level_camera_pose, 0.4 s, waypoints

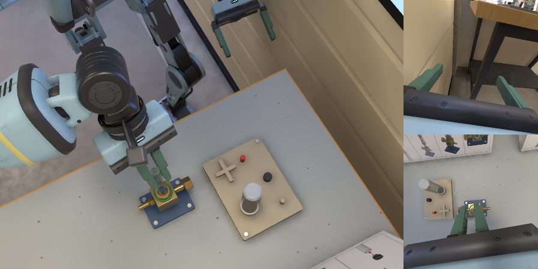R -94 762 243, 26 89 -37, -82 0 -57, 15. L 87 1051 679, 37 29 -88, -93 4 -37, 110. Camera 1789, -3 92 38, 100 3 0
R476691311526589463418500443015 L522763420537529412407504463110

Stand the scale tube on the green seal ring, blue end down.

R476692310526589463418501443000
